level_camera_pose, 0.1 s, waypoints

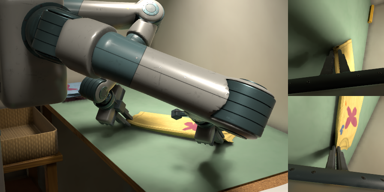R 241 526 1284, 36 64 68, 30 -77 57, 4. L -57 526 1442, 36 64 68, 30 -77 57, 16. Base. Camera 1332, 0 29 96, 100 0 0
R560632571536564568530423557004 L486632610536564568530423557016 B500500500

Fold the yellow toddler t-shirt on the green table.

R560631571536565567530424557016 L486631611536564568530423557016
